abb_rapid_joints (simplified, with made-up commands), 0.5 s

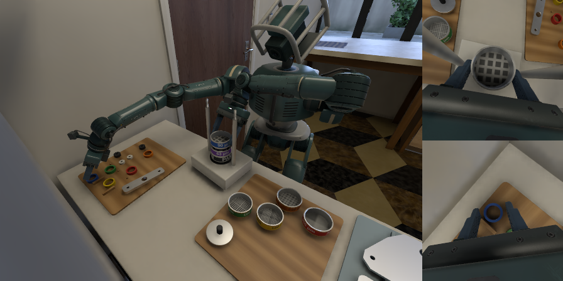R joints 96 33 -113 26 -93 61 45, 689 -530 51, 37 -40 -84, -73 -68 0, 49. L joints 118 1 -92 108 -100 81 93, 385 -114 151, 55 -17 -82, -29 -96 0, 76. Torso joints 242. Base. Camera 914 168 573, -69 -43 -59, -50 86 -4
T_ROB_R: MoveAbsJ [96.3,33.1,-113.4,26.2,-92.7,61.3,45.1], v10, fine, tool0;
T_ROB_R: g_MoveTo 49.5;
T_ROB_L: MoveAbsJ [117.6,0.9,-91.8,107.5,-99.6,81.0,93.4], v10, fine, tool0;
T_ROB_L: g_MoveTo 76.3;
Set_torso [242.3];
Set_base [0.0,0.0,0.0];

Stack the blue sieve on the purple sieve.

T_ROB_R: MoveAbsJ [93.0,30.7,-113.0,22.0,-92.3,59.8,45.7], v50, fine, tool0;
T_ROB_L: MoveAbsJ [116.3,0.5,-93.3,108.3,-101.5,80.2,94.9], v30, fine, tool0;
T_ROB_L: g_MoveTo 68.4;
